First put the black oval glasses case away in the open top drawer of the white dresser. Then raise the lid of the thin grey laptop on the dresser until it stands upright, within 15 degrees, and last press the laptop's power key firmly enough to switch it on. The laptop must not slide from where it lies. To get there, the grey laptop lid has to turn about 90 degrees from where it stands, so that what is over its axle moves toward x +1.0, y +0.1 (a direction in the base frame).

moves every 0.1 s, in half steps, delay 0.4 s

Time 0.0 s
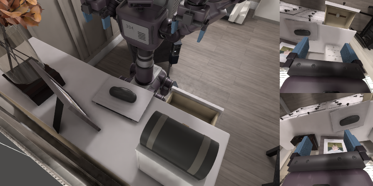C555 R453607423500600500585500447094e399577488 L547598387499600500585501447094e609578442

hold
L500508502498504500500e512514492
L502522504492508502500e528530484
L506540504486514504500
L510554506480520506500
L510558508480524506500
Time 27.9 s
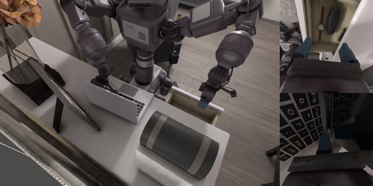C555 R437687373456575450476437426000e422598453 L584682365494599490448488416083e628600438

R506462512
R510450524500500500540
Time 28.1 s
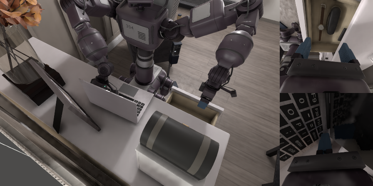C555 R437687373456575450477437426000e422598453 L584682365494599490448488416083e628600438

R512440542500500500540
R512434560500500500540
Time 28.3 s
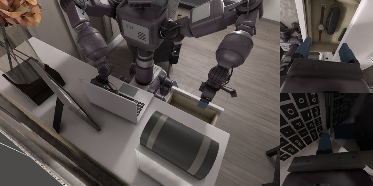C555 R437686373456575450477437426000e422598453 L584682365494599490448488416083e628600438

R510430578500500500540e492428562
R508428588500500500540
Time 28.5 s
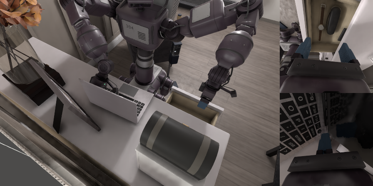C555 R438682375456575450477437426000e422596454 L584682365494599490448488416083e628600438

R506426594502500500540
R504428594502502500540
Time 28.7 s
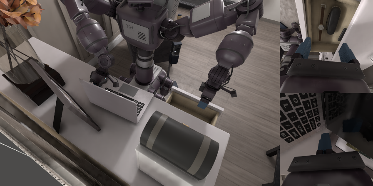C555 R440676379456575450477437426000e421591458 L584682365493599490448488416083e628600438

R500432584500502500534
R500438572e488454574
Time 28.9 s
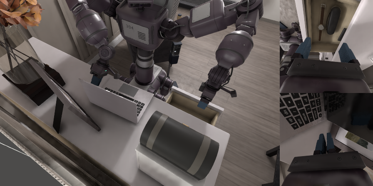C555 R440671385456575450477437426007e420584464 L584682365493599490448488416083e628600438

R500452554
R502466536502500500500
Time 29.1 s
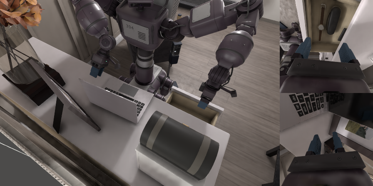C555 R441661397457575450477437426043e418577472 L584682365493599490448488416083e628600438

R500484518
hold
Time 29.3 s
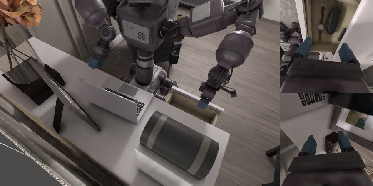C555 R442654405456575450477437426070e416571480 L584682365493599490448488416083e628600438

hold
hold
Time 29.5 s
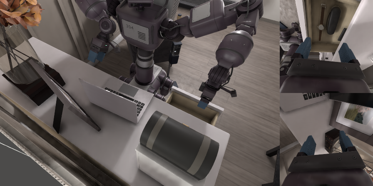C555 R442650411456575450476437426070e415567487 L584681365493599490448488416083e628600438

hold
R500500500
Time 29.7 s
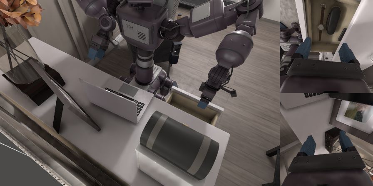C555 R442648412457575450477437426070e414566489 L584682365494599490448488416083e628600438

hold
hold
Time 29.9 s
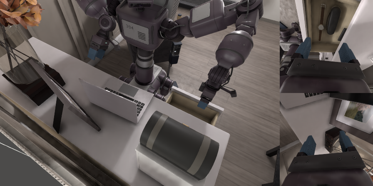C555 R442648412457575450477437426070e414566489 L584682365494599490447488416083e628600438

hold
hold
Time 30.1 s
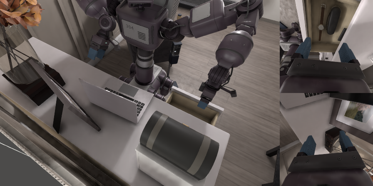C555 R442648412456575450476437426070e414566489 L584682365494599490447488416083e628600438

hold
hold
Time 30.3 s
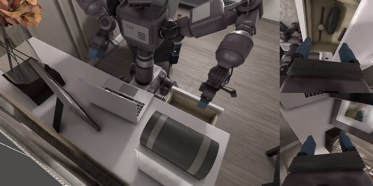C555 R442648412456575450476437426070e414566489 L584682365494599490448488416083e628600438

hold
hold
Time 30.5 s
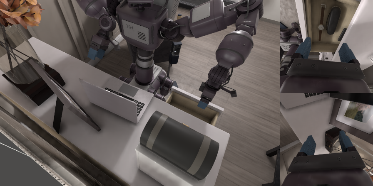C555 R442648412456575450476437426070e414566489 L584682365494599490448488416083e628600438

hold
hold
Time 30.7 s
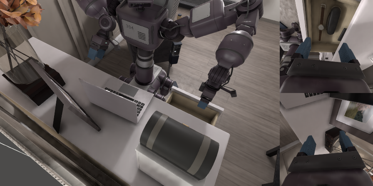C555 R442648412456575450476437426070e414566489 L584682365494599490448488416083e628600438

hold
hold
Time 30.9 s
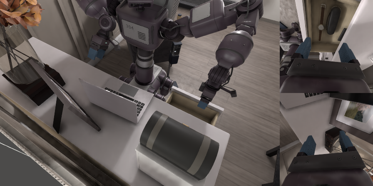C555 R442648412456575450476437426070e414566489 L584682365494599490448488416083e628600438

hold
hold
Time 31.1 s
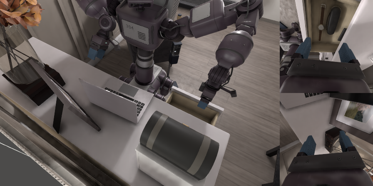C555 R442648412456575450476437426070e414566489 L584682365494599490448488416083e628600438

hold
hold
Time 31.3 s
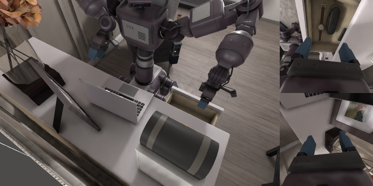C555 R442648412456575450476437426070e414566489 L584682365494599490448488416083e628600438

hold
hold
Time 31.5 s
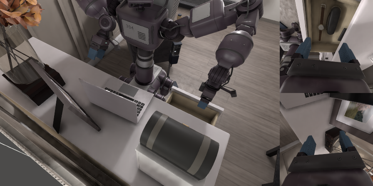C555 R442648412457575450476437426070e414566489 L584682365494599490448488416083e628600438

hold
hold
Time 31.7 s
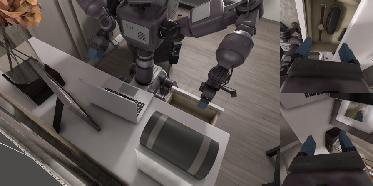C555 R442648412456575450476437426070e414566489 L584682365494599490448488416083e628600438

hold
hold
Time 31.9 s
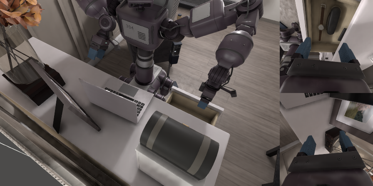C555 R442648412456575450476437426070e414566489 L584682365494599490448488416083e628600438

hold
hold
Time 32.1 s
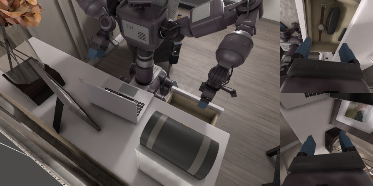C555 R442648412456575450476437426070e414566489 L584682365494599490448488416083e628600438

hold
hold
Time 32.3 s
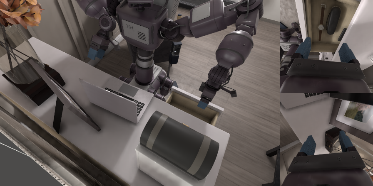C555 R442648412456575450476437426070e414566489 L584682365494599490448488416083e628600438

hold
hold
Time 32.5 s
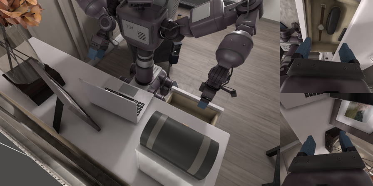C555 R442648412457575450476437426070e414566489 L584682365494599490448488416083e628600438

hold
hold
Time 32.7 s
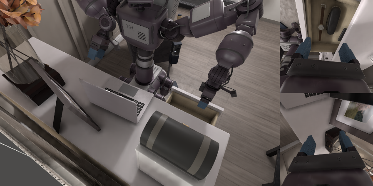C555 R442648412456575450476437426070e414566489 L584682365494599490448488416083e628600438

hold
hold
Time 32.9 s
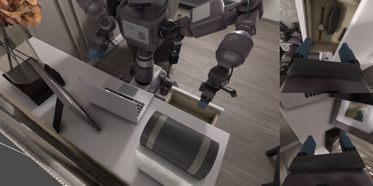C555 R442648412457575450476437426070e414566489 L584682365494599490448488416083e628600438

hold
hold
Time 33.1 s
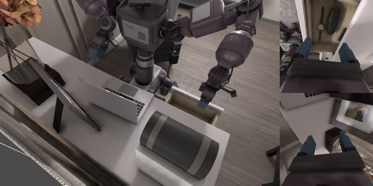C555 R442648412456575450476437426070e414566489 L584682365494599490448488416083e628600438

hold
hold
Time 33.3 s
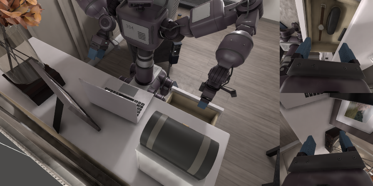C555 R442648412457575450476437426070e414566489 L584682365494599490448488416083e628600438

hold
hold
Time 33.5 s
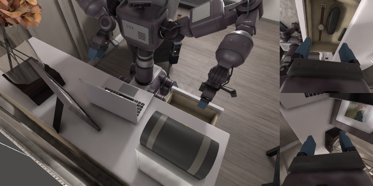C555 R442648412457575450476437426070e414566489 L584682365494599490448488416083e628600438

hold
hold
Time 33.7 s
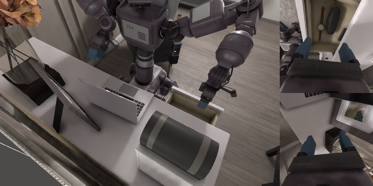C555 R442648412457575450476437426070e414566489 L584682365494599490448488416083e628600438

hold
hold
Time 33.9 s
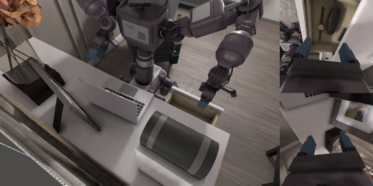C555 R442648412457575450476437426070e414566489 L584682365494599490448488416083e628600438

hold
hold
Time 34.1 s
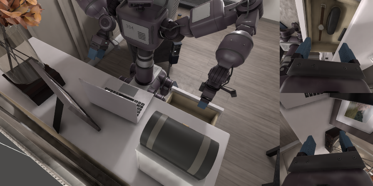C555 R442648412456575450476437426070e414566489 L584682365494599490448488416083e628600438

hold
hold
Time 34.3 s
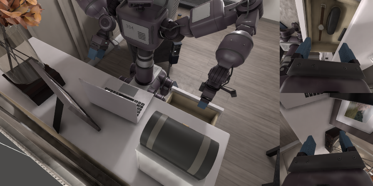C555 R442648412456575450476437426070e414566489 L584682365494599490448488416083e628600438

hold
hold
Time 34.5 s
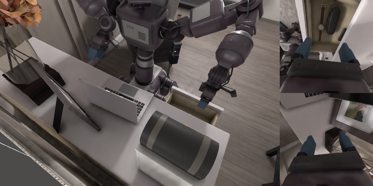C555 R442648412457575450476437426070e414566489 L584682365494599490448488416083e628600438

hold
hold
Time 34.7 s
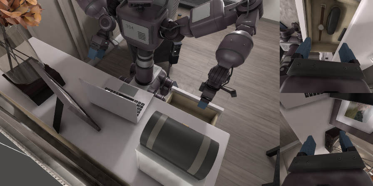C555 R442648412457575450476437426070e414566489 L584682365494599490448488416083e628600438

hold
hold
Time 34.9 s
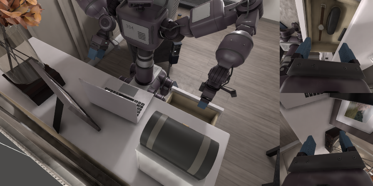C555 R442648412457575450476437426070e414566489 L584682365494599490448488416083e628600438

hold
hold
